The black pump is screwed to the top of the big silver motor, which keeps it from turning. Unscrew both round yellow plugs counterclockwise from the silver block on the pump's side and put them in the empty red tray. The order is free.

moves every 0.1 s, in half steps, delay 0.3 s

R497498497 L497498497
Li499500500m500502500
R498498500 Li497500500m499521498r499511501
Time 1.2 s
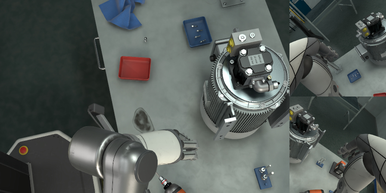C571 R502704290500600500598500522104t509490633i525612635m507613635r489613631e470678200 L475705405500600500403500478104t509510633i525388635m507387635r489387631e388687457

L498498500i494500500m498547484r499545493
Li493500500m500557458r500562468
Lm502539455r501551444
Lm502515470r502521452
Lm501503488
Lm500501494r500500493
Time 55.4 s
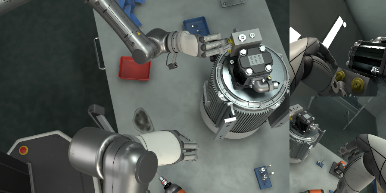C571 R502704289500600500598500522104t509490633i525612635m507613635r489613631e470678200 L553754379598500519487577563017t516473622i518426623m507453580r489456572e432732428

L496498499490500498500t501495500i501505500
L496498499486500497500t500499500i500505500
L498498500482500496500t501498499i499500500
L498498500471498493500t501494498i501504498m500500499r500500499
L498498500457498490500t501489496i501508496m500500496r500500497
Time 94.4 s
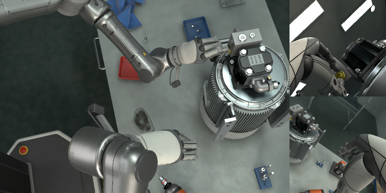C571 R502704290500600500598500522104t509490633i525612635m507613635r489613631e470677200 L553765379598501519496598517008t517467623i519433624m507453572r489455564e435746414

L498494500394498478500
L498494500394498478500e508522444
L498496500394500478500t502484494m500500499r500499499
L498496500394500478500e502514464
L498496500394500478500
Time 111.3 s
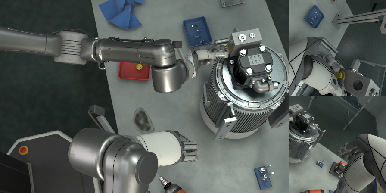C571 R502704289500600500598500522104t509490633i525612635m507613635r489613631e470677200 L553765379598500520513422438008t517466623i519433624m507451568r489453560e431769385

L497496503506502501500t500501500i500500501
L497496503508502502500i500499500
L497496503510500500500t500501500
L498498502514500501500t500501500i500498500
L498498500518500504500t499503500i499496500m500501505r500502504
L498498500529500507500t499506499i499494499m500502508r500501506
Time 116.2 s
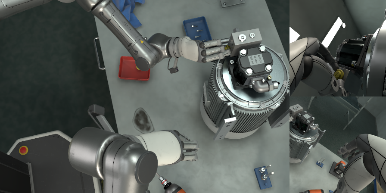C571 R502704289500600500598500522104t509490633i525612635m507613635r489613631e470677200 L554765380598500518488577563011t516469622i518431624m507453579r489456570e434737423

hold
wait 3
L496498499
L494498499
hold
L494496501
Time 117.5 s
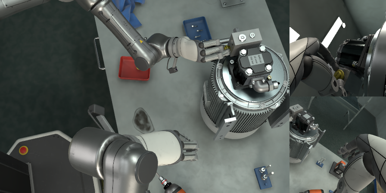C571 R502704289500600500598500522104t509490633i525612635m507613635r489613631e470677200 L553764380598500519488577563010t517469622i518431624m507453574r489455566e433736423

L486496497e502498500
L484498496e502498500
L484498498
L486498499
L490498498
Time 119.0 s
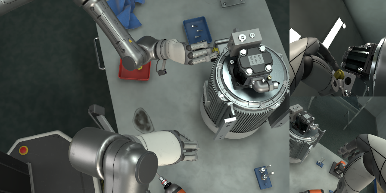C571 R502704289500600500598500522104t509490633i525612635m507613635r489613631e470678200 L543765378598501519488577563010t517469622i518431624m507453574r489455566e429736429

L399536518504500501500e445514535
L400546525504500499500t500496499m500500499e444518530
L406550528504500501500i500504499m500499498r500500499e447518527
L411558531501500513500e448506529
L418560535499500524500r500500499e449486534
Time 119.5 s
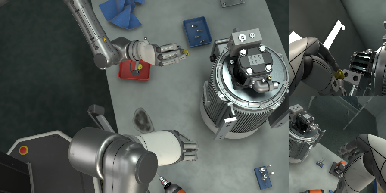C571 R502704289500600500598500522104t509490633i525612635m507613635r489613631e470677200 L520772381598501519487575565010t517469622i518431624m507453574r489455566e417736438

L429558533497502532500m500500499
L438556529496502536500
L449552527496500538500
L455550525495500540500i500503499
L462548524493502539500m500500501
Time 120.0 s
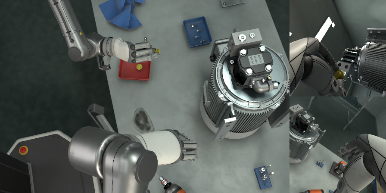C571 R502704290500600500598500522104t509490633i525612635m507613635r489613631e470678200 L498788389596519518473571565011t517469622i518432624m507452572r489455564e403735447

L466546523493502539500i500502499
L469546520493500539500t500497499r500500501
L471548518493500539500
L475550519494500538500e512470503
L477550519494502538500
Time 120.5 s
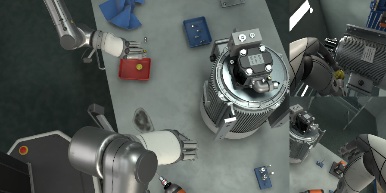C571 R502704290500600500598500522104t509490633i525612635m507613635r489613631e470678200 L488803396584552516450561562011t517468622i518431624m507452573r489455564e396727453

L480552516493500539500
L482554516493500539500
L482556514493500539500
L484558515493500539500
L487562513491500539500
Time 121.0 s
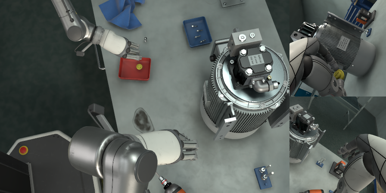C571 R502704290500600500598500522104t509490633i525612635m507613635r489613631e470677200 L481819401561579512432544558011t517468622i518431624m507452573r489455565e398721453

L489568514491500539500
L489576512493500539500
L492580510494500538500e569520458
L494582509494500534500
L496578507496500526500
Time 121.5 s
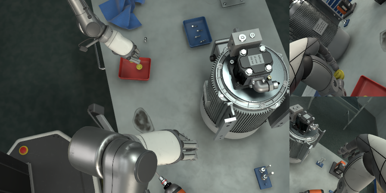C571 R502704290500600500598500522104t509490633i525612635m507613635r489613631e470677200 L476837405530595505420522556011t517468622i518431624m507452573r489455565e406720450

L493568503498500516500e528546467
L496550501i501504499
L496534499t500496499r500500499
L498520500t500496499
Lt500497499i500503499
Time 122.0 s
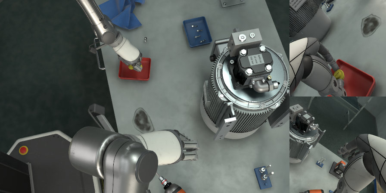C571 R502704290500600500598500522104t509490633i525612635m507613635r489613631e470678200 L474858406506600501417505556011t517468622i518431624m507452573r489455565e418729441

L500500500
L498498500r500500501
hold
L498500500
L498506500
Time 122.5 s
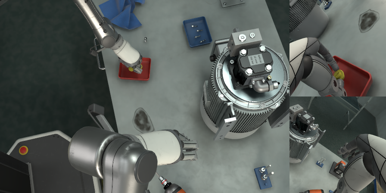C571 R502704290500600500598500522104t509490633i525612635m507613635r489613631e470678200 L474862406507600501417505556011t517469622i518431624m507452573r489455565e417734439

L498514500
L498520500
L498522500
L498518498
L498514498
L498508498
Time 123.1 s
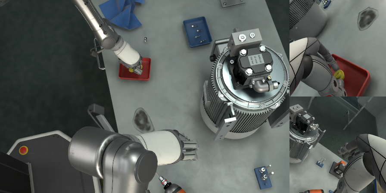C571 R502704290500600500598500522104t509490633i525612635m507613635r489613631e470678200 L474865407507600501417505556011t517469622i518431624m507452573r489455565e416737438

L498506500
hold
hold
hold
Lt500498500i500501500
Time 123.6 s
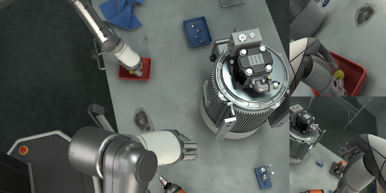C571 R502704290500600500598500522104t509490633i525612635m507613635r489613631e470678200 L474869406507600501417505556011t517469622i518431624m507452573r489455565e415742437

Lt500501500i500501500
Li500499500
hold
Lt500501500i500499500
Li500499500
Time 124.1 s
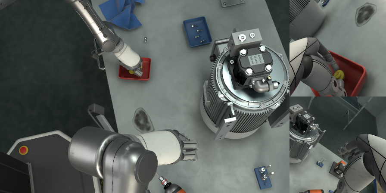C571 R502704290500600500598500522104t509490633i525612635m507613635r489613631e470678200 L474869407507600501417505556012t516470622i518431624m507452573r489455565e415742437

Lt499504500i499496500
Li499495500m500500501r500500501
Lt500502500i500496499m500501504r500501503
Lm500501505r500501504
L498496500m500500505r500501504
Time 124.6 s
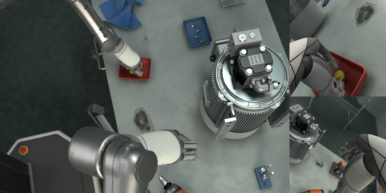C571 R502704290500600500598500522104t509490633i525612635m507613635r489613631e470678200 L474869407507600501417505556017t516472622i517427624m507452573r489455565e415742437

L498492500
L498484498m500500502r500500502
L498476498
L498466498
L498452500
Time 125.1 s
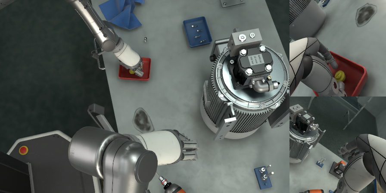C571 R502704290500600500598500522104t509490633i525612635m507613635r489613631e470678200 L474868407507600501417505556019t516473622i518425623m507453579r489457570e415741437

L496438499
L490426500
L483418502
L476412505
L470414507e485422523
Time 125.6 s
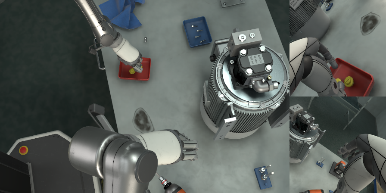C571 R502704290500600500598500522104t509490633i525612635m507613635r489613631e470678200 L474857406507600501417505556018t516473622i518425623m507453580r489456571e418730440

L463418508e476428523
L464430506
L470450506
L481468502
L492486500
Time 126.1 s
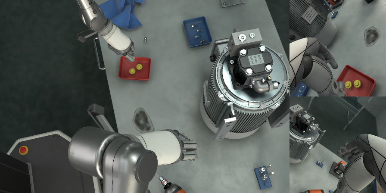C571 R502704290500600500598500522104t509490633i525612635m507613635r489613631e470677200 L466835408508600502417505556018t516473622i518425623m507453580r489456571e416708446

hold
hold
hold
hold
hold
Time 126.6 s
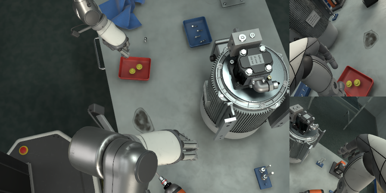C571 R502704290500600500598500522104t509490633i525612635m507613635r489613631e470678200 L463829409507600501417505556018t516473622i518425623m507453580r489456571e413701448

hold
hold
hold
hold
hold
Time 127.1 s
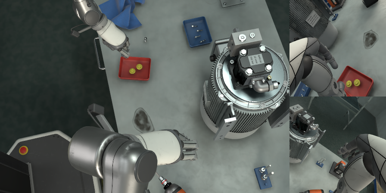C571 R502704290500600500598500522104t509490633i525612635m507613635r489613631e470678200 L463829409507600501417505556018t516473622i518425623m507453580r489456571e413701448

hold
hold
hold
hold
hold
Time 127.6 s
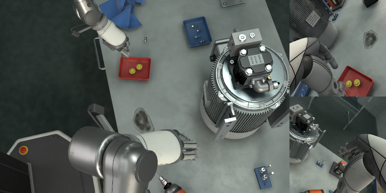C571 R502704290500600500598500522104t509490633i525612635m507613635r489613631e470678200 L463829409507600501417505556018t516473622i518425623m507453580r489456571e413701448

done
